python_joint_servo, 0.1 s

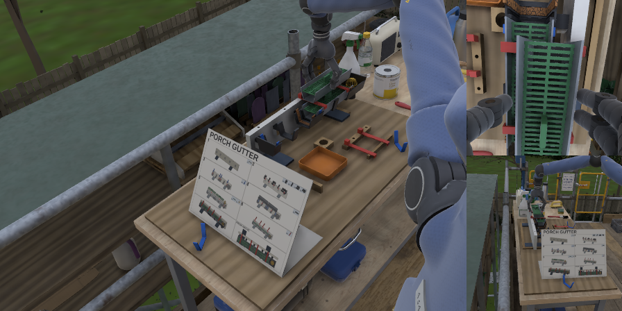R joints 14 116 -55 64 -64 39 97, 250 -1144 207, 0 -1 -100, 77 -64 0, 83, tips 0 -54 176, 15 52 178, -15 52 178. Torso joints 691. Base. Camera 348 389 1050, 15 -78 -61, -99 -9 -13
arm.servo_j([0.236, 2.032, -0.959, 1.113, -1.121, 0.687, 1.697])
arm.gripper.move(0.083)
arm.move_thumb(0.000, -0.054, 0.176)
arm.move_index(0.015, 0.052, 0.178)
arm.move_middle(-0.015, 0.052, 0.178)
torso.move(0.691)
base.move(0.000, 0.000, 0.000)

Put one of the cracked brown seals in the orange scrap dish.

arm.servo_j([0.229, 2.040, -0.951, 1.110, -1.129, 0.694, 1.692])
arm.gripper.move(0.084)
